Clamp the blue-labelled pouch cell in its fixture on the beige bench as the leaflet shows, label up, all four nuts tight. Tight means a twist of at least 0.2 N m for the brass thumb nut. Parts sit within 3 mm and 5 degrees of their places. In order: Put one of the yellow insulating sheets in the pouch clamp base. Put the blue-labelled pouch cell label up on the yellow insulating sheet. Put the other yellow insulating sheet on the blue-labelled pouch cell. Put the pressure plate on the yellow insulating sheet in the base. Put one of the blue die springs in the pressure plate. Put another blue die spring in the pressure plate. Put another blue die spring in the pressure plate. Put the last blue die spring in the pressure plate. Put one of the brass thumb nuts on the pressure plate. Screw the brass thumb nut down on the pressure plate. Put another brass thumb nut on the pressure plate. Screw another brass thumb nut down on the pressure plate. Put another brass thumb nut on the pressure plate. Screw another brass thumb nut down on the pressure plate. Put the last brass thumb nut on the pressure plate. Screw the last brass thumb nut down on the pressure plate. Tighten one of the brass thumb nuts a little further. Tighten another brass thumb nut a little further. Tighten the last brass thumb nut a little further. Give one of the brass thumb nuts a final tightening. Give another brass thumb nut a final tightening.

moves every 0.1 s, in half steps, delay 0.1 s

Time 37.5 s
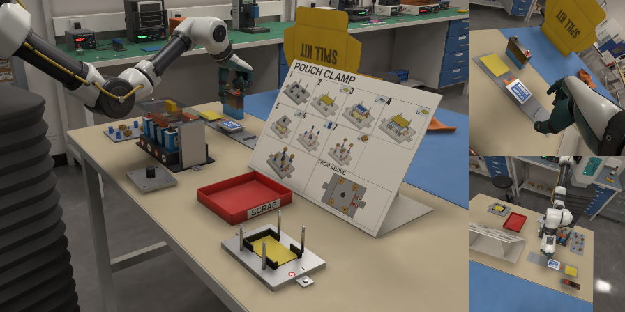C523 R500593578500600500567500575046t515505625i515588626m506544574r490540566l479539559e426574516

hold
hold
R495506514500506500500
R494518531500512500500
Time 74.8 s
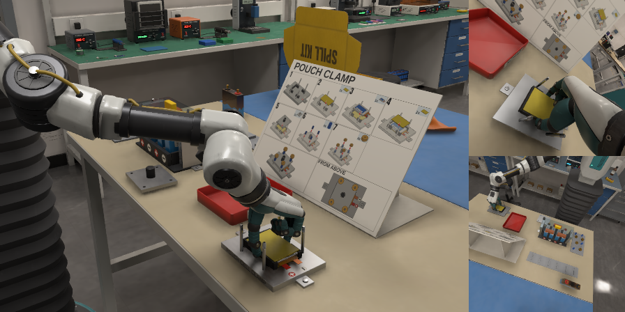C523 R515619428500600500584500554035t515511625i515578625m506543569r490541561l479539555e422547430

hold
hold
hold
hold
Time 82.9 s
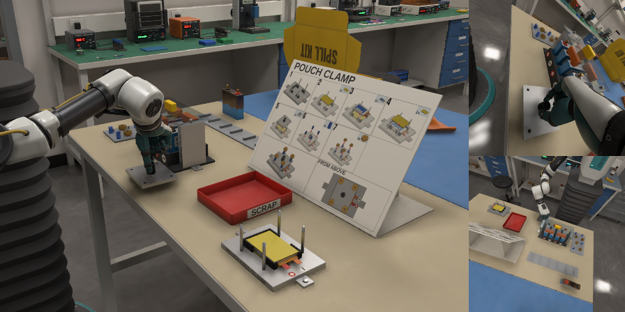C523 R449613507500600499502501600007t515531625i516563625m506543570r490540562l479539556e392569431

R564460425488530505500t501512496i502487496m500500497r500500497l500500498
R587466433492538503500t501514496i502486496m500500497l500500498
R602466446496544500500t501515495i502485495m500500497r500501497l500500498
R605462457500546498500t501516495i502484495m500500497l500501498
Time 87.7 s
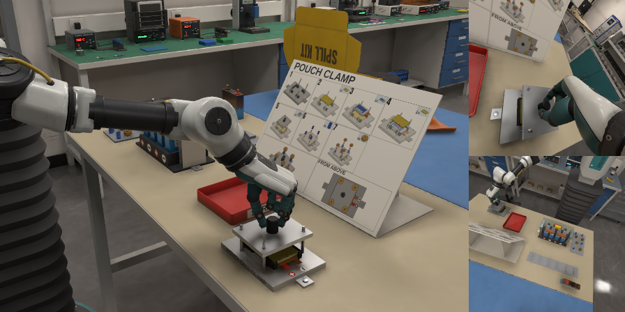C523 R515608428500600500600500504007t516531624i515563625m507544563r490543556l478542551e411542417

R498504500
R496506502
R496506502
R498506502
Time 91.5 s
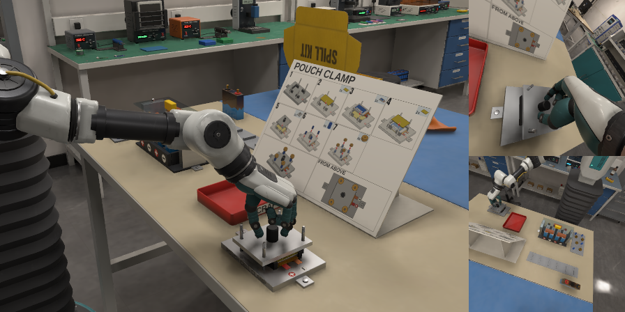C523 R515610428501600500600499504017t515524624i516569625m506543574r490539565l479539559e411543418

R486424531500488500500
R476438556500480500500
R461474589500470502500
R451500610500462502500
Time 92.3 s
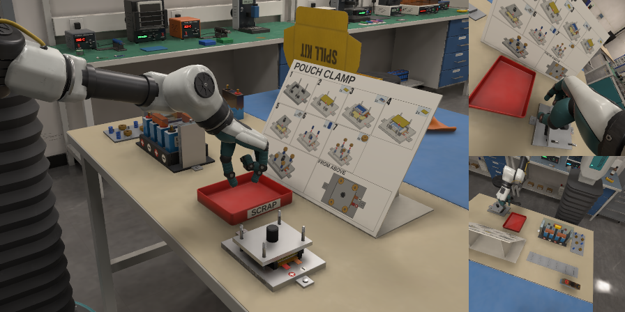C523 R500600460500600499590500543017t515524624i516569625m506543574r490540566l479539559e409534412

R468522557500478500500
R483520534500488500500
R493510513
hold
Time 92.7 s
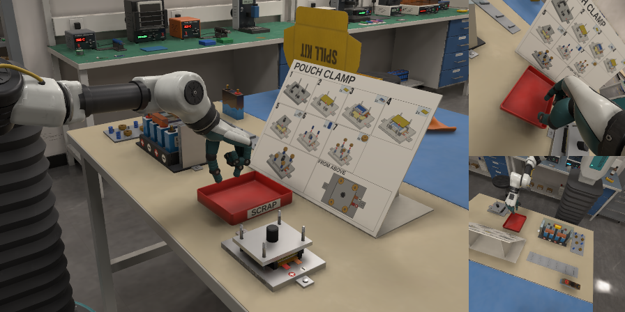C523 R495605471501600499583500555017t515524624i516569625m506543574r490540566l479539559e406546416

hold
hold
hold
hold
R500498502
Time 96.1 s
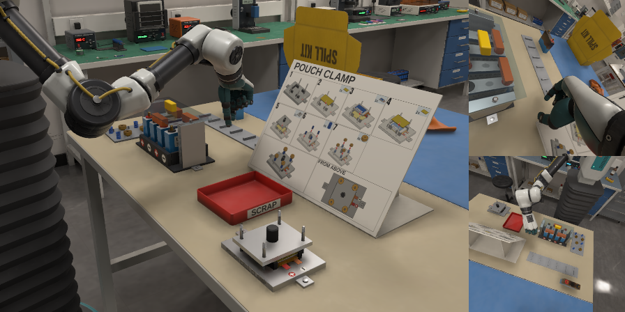C523 R495594540501600500516500599017t515524624i516569625m506543574r490540566l479539559e429567474

R451484616498448500500
R447486615498448500500
R441488613500446500500
R437492609500444498500
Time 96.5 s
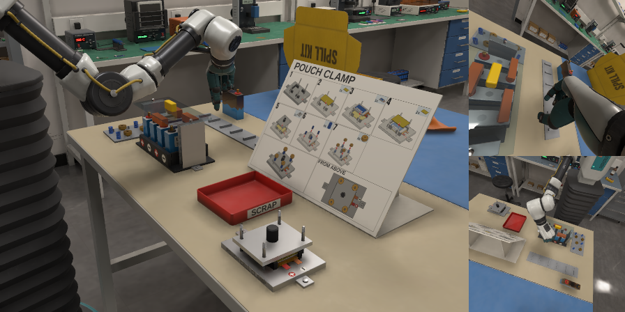C523 R484592565501600500477501597017t515524624i516569625m506543574r490540566l479539559e428566503

R430496606500442498500
R424504598500442500500
R415512591500440500500
R408524576500442500500
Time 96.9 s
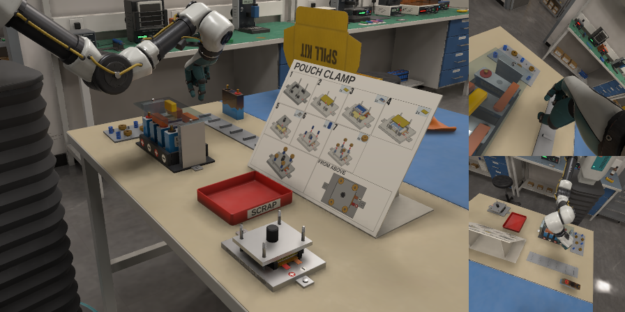C523 R469593587501600500438501578017t515524624i516569625m506543574r490540566l479539559e423558526

R401536564500446502500
R402546552500450502500
R411550541500456500500
R440546527500470500500
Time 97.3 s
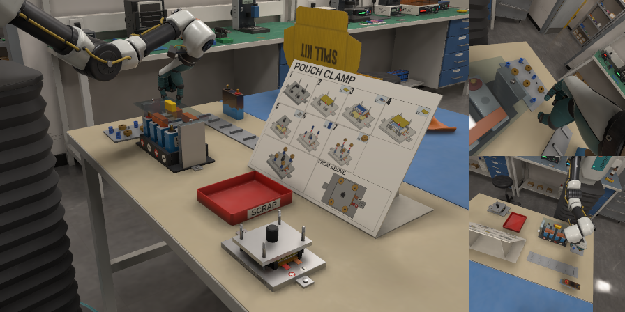C523 R449603599500600500413500550017t515524624i516569625m506543574r490540566l479539559e413555538

R467538515500484500500
R488520505500494500500
R494506500
hold
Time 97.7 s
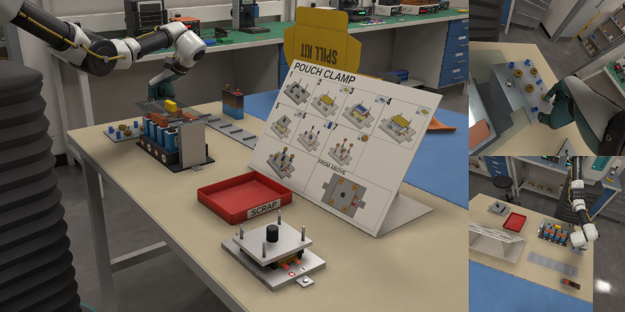C523 R445609601500600500410500543017t515524624i516569625m506543574r490540566l479539559e412553540

hold
hold
R498512500
R498528498
R498536498
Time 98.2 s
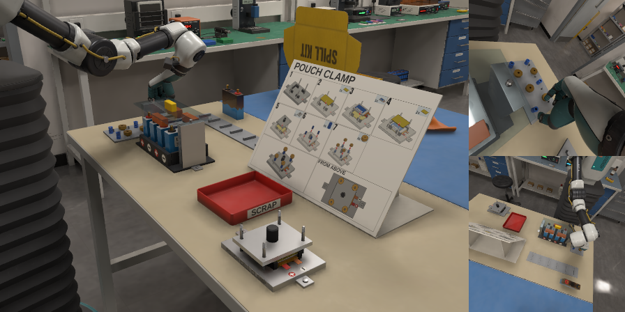C523 R445611601500600500410500543017t515524624i516569625m506543574r490540566l479539559e412553540

R496534498
R496530500
R498522500
R498510500
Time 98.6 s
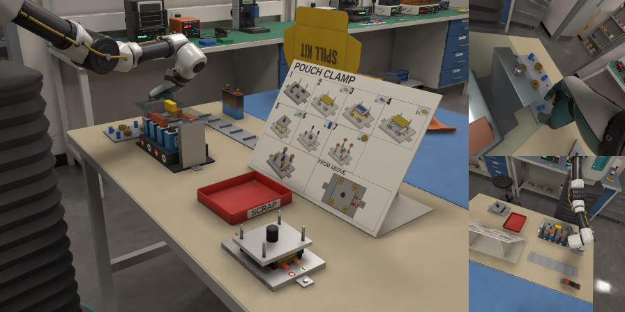C523 R444619601500600500410500543017t515524624i516569625m506543574r490540566l479539559e414551541

hold
hold
hold
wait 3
R496496498
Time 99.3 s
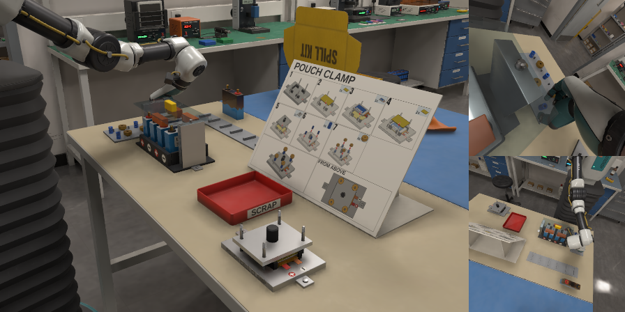C523 R445620601500600500410500543017t515524624i516569625m506543574r490540566l479539559e414551541

hold
hold
R496496500
Rt500505500i500495500
hold
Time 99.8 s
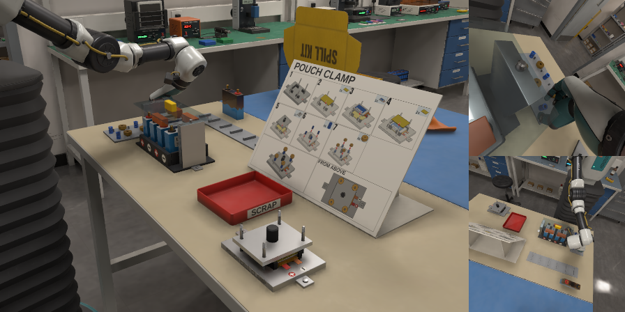C523 R444620601500600500410500543015t515525624i516568626m506543574r490540566l479539559e414551541

Rt500505500i500495500
Rt500505500i500495500
Rt500504500i500495500
Rt500505500i500494500
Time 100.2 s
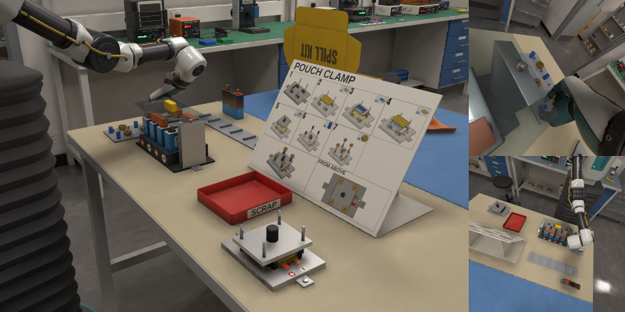C523 R444620601500600500410500543006t515532625i516562626m506543574r490540566l479539559e414551541

Rt500505500i500494500
Rt500505500i501494500
Rt500503499i501496499
Rt500507497i501492497m500500498r500500498l500500498
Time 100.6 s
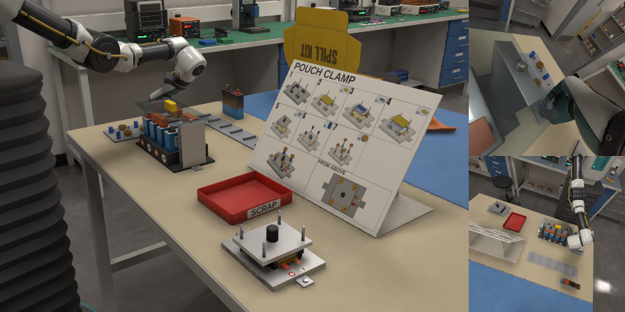C523 R444620601500600500410500543002t515534625i516558627m506543574r490540566l479539559e414551541

R498494500t500509497i501491496m501500497r500500497
R498474500t501511497i501490497l501500497
R500448498m500500497r500500497
R513422491500508500500m500500497r500500497l501500498
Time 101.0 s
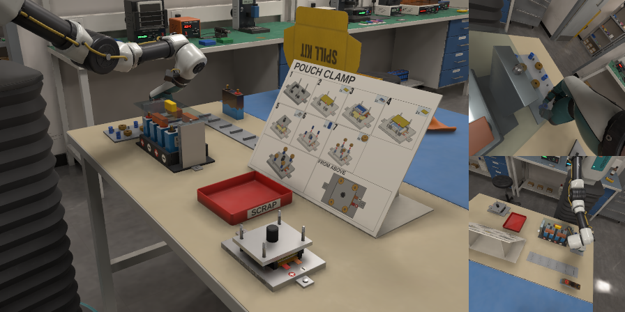C523 R445615601500600500410500543001t515535624i516558626m507543571r490540563l479539556e412553540

R533408481500520500500m500500497l500500498
R563416465500534498500m500500497r500500497l500500498
R584434451500546500500
R592450444500554500500m500500497r500500497l500500498
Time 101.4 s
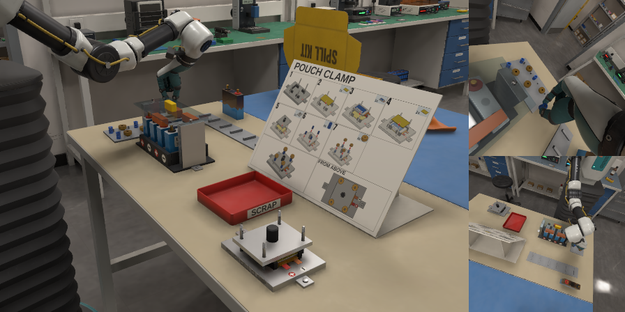C523 R457598594501600500422500563001t515535624i516558626m506544567r491540560l479539554e417557533

R586464443500558500500
R570482442500560500500m500500497r499501498l500501498
R560492443500560498500
R555498439500558500500
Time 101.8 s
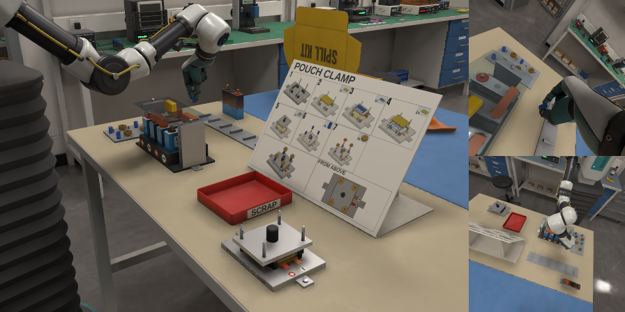C523 R474593581501600500456501590001t515535624i516558626m507544564r490540557l479540552e423563519

R559498435502558500500t501509497m500501498r500501499l500501499
R562498427500560500500
R564498423500560500500
R563498417500558498500r500502499
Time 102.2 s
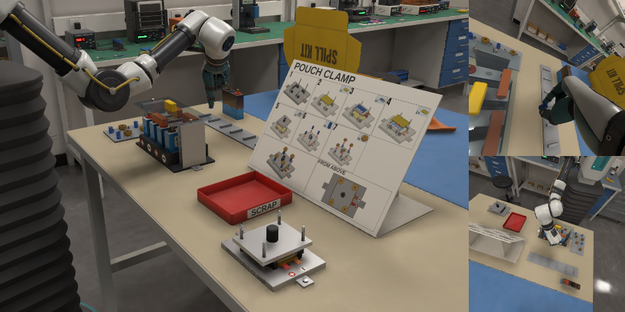C523 R487594566500600500499500600002t515534624i516558626m507545563r490541556l478541551e426568502

R563498413500558498500
R565498406500560500500
R564498400500560500500
R560498397500558500500
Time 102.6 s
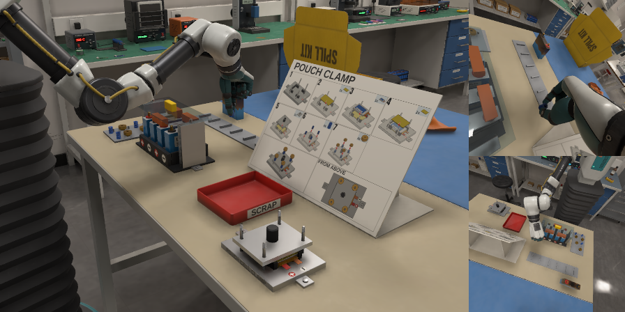C523 R502594546500600500542500591002t515534624i516558626m507545563r490543556l478541551e428569484

R558498393500558498500
R555498389500556498500
R551496386500556500500
R547496384500554500500
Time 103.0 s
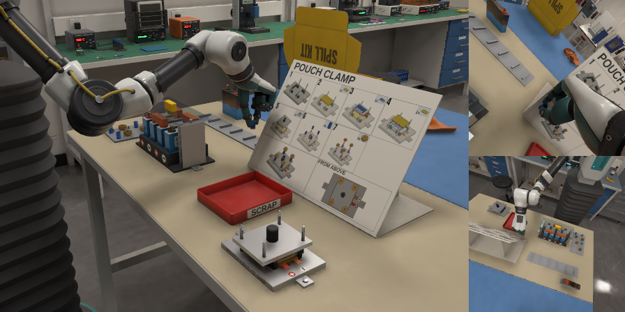C523 R514594522500600500576500565002t515534624i516558626m507545563r490543556l478541551e430564465

R543498384500554500500
R538498381498554500500
R534498379498552498500
R530498379500552498500
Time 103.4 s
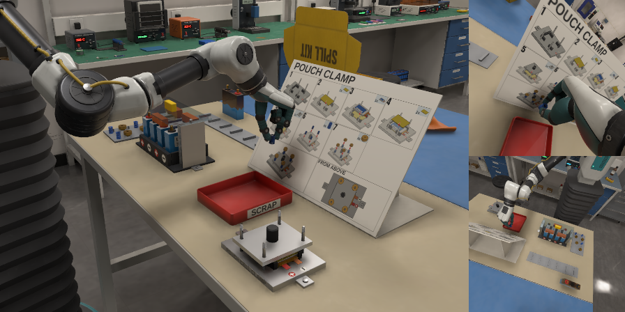C523 R523595496500600500595500531002t515534624i516558626m507545563r490543556l478541551e430556448

R526496377500552500500
R520496376500552500500
R516498378500552500500
R512498377500552500500
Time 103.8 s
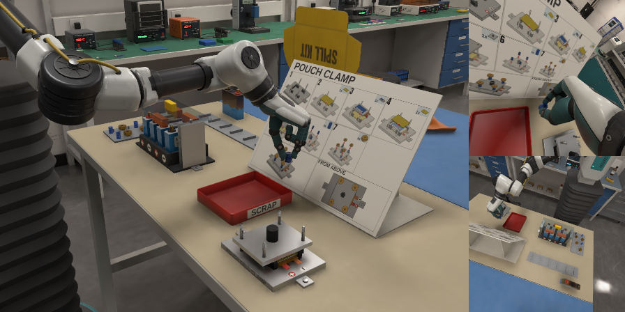C523 R529595469500600500600500493002t515534624i516558626m507545563r490543556l478541551e430544435

R508496375500552500500
R502496375498554500500
R498500378498552498500
R493510384500550498500
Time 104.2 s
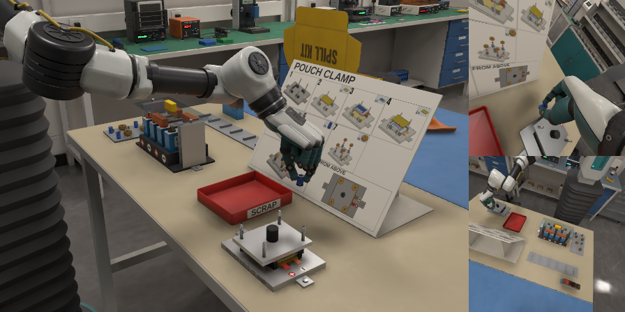C523 R530595442500600500589500455002t515534624i516558626m507545563r490543556l478541551e431531427

R490518398500544500500
R490528431500530500500
R493532466498516500500
R493520491
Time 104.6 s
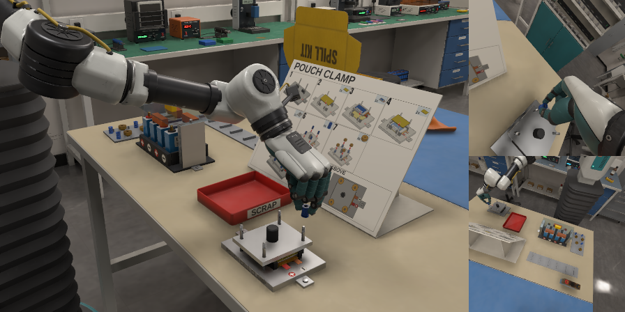C523 R529602426500600501576500436002t515534624i516558626m507545563r490543556l478541551e430536429

hold
hold
hold
R496496502
hold
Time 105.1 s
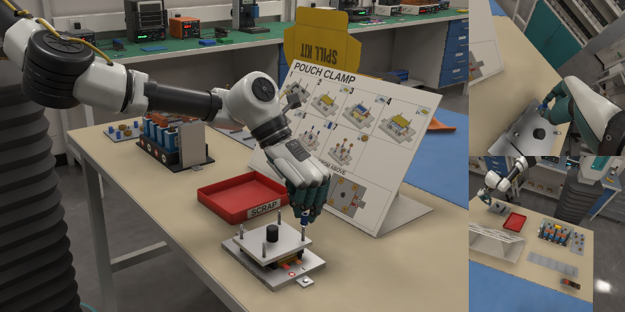C523 R529603426500600500576500435002t515534624i516558626m507545563r490543556l478541551e430538430

hold
R496494504
hold
hold
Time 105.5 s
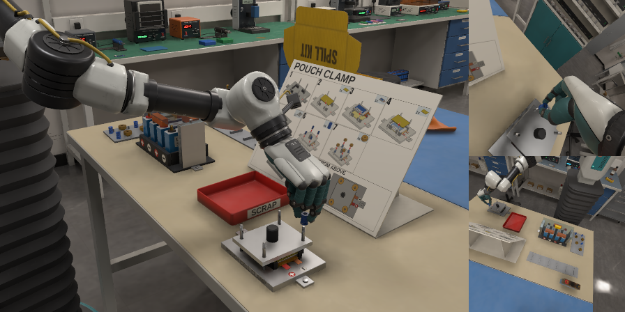C523 R529603426500600500576500435002t515534624i516558626m507545563r490543556l478541551e430538430

hold
R498496502
R498498502t501509498i502489496
R496502502
R496504500
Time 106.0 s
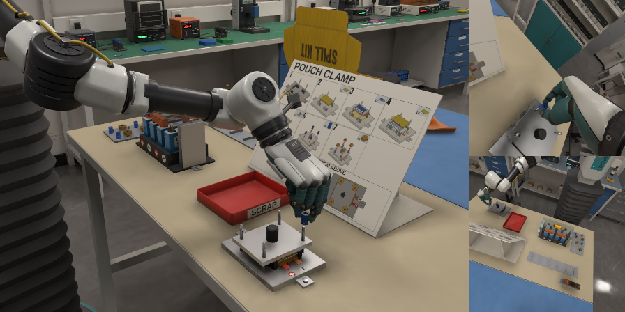C523 R529603426500600500576500435002t515534625i516557626m507545563r490543556l478541551e430538430

R496504500
R496506502
R496506502500500500500
R496506502
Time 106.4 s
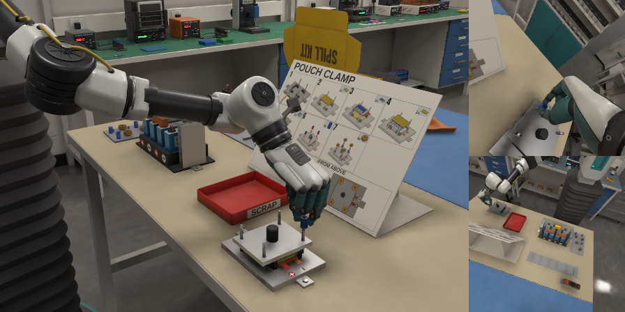C523 R529605426500600500576500435002t515533625i516556626m507545563r490543556l478541551e429541432

R498506502
R498506500
R496506500t502510497i501491497
R496506502
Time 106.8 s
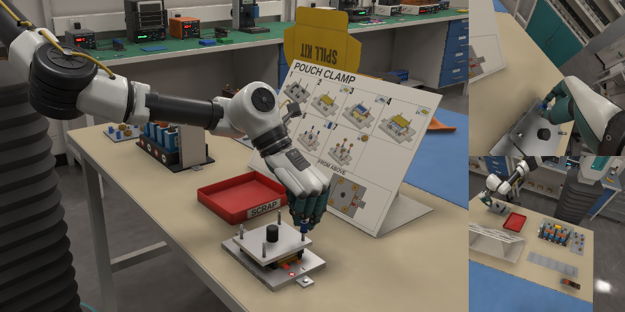C523 R529608426500600500576500435002t515533625i516556626m507545563r490543556l478541551e429543434

R496506502
R496506502
R496506500
R498506500
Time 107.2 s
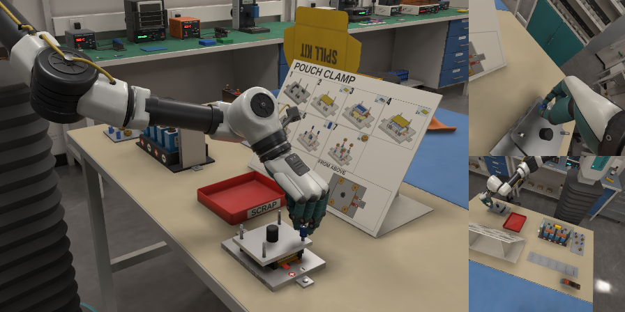C523 R529610426500600500576500435002t516534625i516557626m507545563r490543556l478541551e429545435

R498506502
R496506502
R496504502
hold
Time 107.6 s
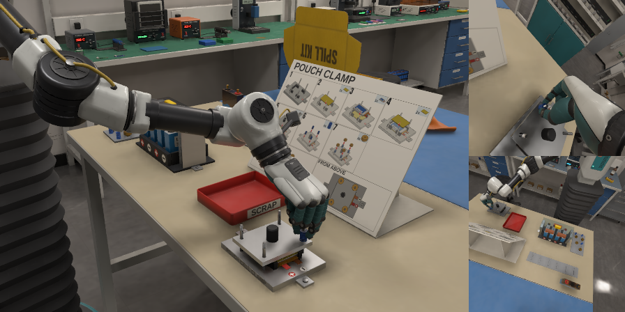C523 R529612426500600500576500435002t516534625i516557626m507545563r490543556l478541551e429547437

hold
Rt500508498i501493498
Rt500503499i500498499
Rt500499500i500501500
Rt500497500i500503500
Rt500495500i499505500
Rt500490499i499511499m500499505r500498504l500500503
Rt499494500i499509500m500499504r500499504l500499503
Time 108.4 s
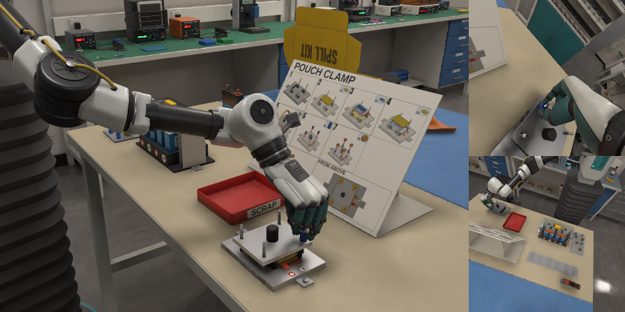C523 R529612426500600500576500435006t516531625i516560626m507545563r490543556l478541551e429547437

Ri500505500m500499508r500498507l501498506
Rt500501500l500499503
Rt500501500m500501504r500500504l500500503
Rm500500502r500500502l500500502
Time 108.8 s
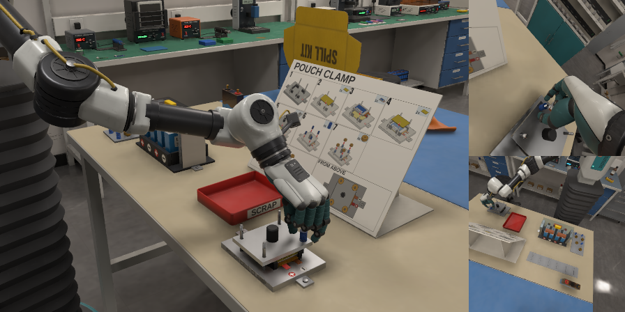C523 R529612426500600500576500435016t515525625i515568626m507543571r490540563l478540556e429547437

Rm500500502r500500502
R498490500
R498472500m499500502r500500502l500500501
R492452505
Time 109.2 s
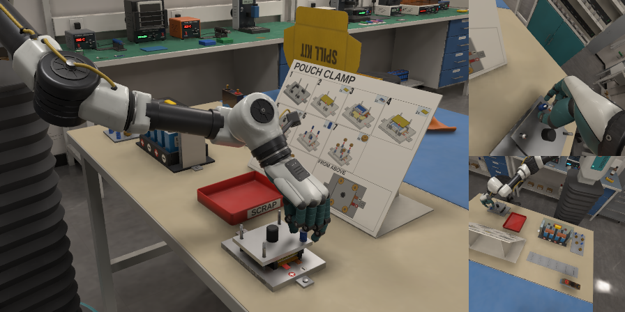C523 R529610426500600500576500435015t515525625i515568626m507543573r490541565l478540558e429546435

R476442528500506500500
R457446558500512500500
R439472583500516502500
R427496594500516502500
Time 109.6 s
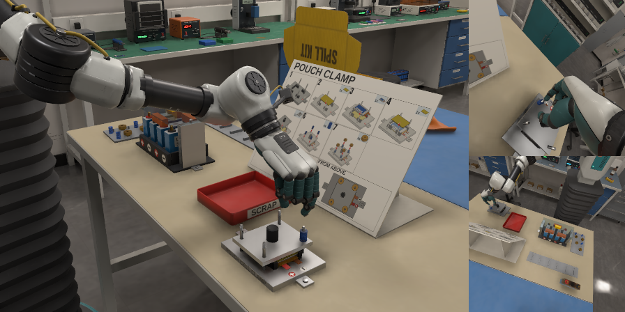C523 R522601437500600500571499430015t515525625i515568626m506543574r490541566l478540559e428533426

R428508596502508502500
R431508590502496502500
R434508582500488502500
R440508571500486500500
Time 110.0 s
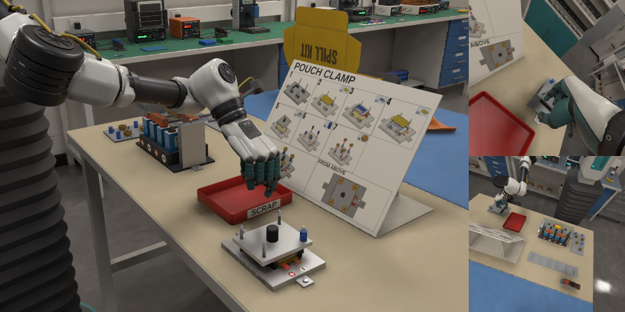C523 R507603456500600500572500430015t515525625i515568626m506543574r490541566l478540559e425537425

R453506558502488500500
R467504541502490502500
R484502523
hold
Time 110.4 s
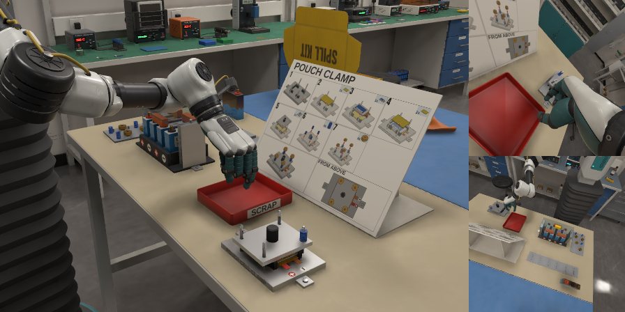C523 R500605465500600501576500435015t515525625i515568626m506543574r490541566l478540559e421543426

R498498502500500500500
hold
hold
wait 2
R500498502
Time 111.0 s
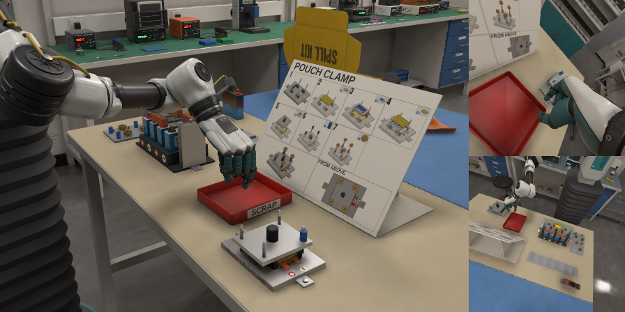C523 R500605465500600501576500435015t515525625i515568626m506543574r490541566l478540559e421543426

hold
hold
hold
B497500504
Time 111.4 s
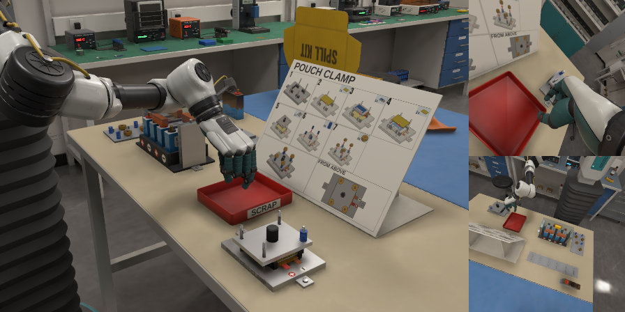C523 R500605465500600501576501435015t515525625i515568626m506543574r490541566l478540559e421543426

B489498515
R498496500 B478495530
B467492545
B457490557
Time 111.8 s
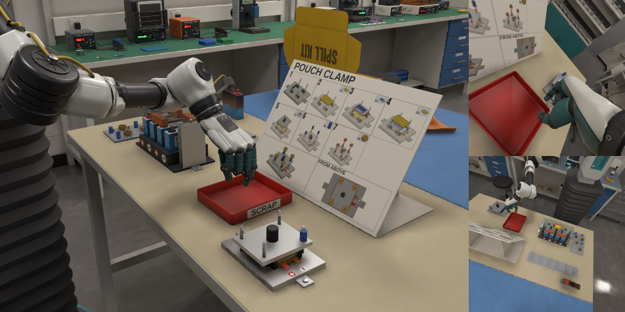C523 R500605470500600500580500440015t515525625i515568626m506543574r490541566l478540559e423543425

B451489565
B449488568
B450488568
B452489565
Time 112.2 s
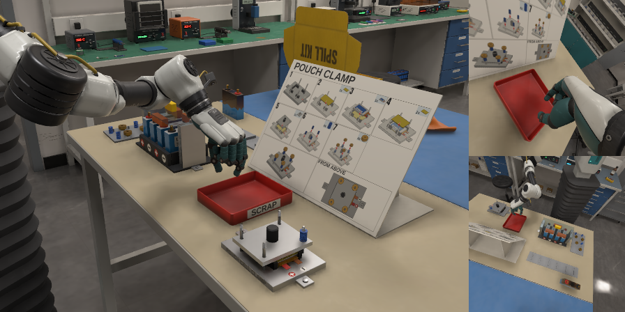C523 R493605482500600501590500457015t515525625i515568626m506543574r490541566l478540559e428544424

B458490557
B467492545
B479495529
B490498514
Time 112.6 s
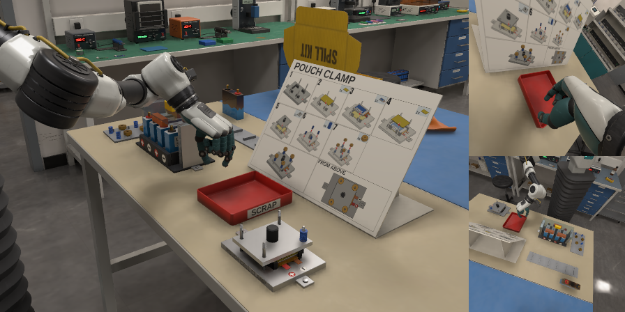C523 R488605491500600501596501472015t515525625i515568626m506543574r490541566l478540559e431544425

hold
hold
hold
hold
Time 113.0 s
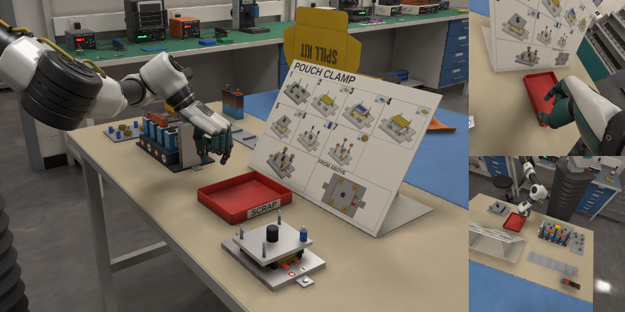C523 R487605493500600500596500473015t515525625i515568626m506543574r490541566l478540559e431545425

hold
hold
hold
hold
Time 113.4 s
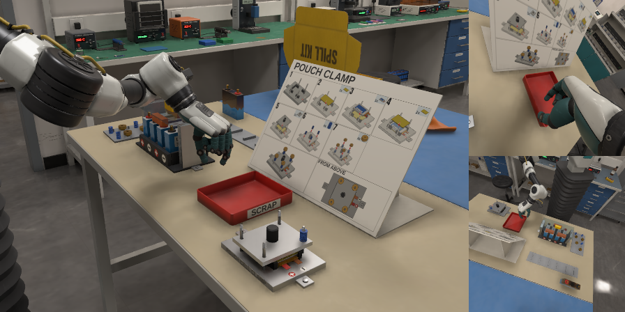C523 R487605492500600501596501473015t515525625i515568626m506543574r490541566l478540559e432543424

hold
B497497505
B492490516
B487483529
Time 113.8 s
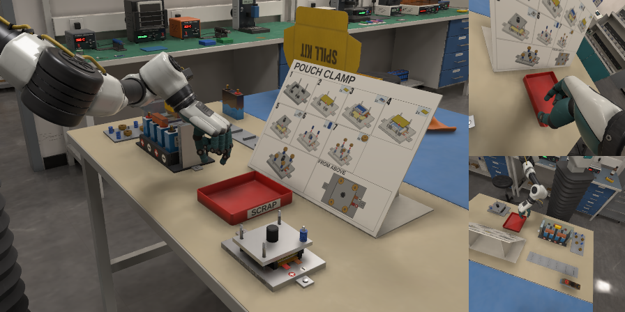C523 R487605494500600500597500474015t515525625i515568626m506543574r490541566l478540559e434543425

B483478537
B481476540
B482476539
B485480534
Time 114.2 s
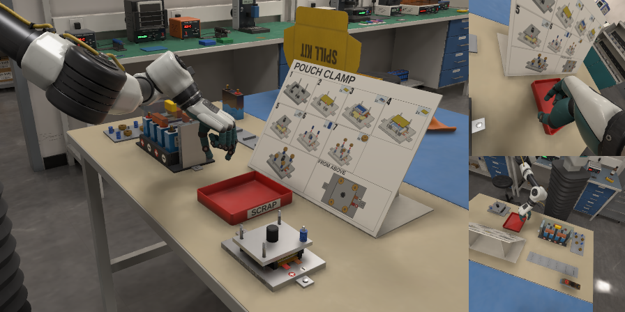C523 R491605501499600501599501485015t515525625i515568626m506543574r490541566l478540559e445543427

B490487523
hold
hold
hold
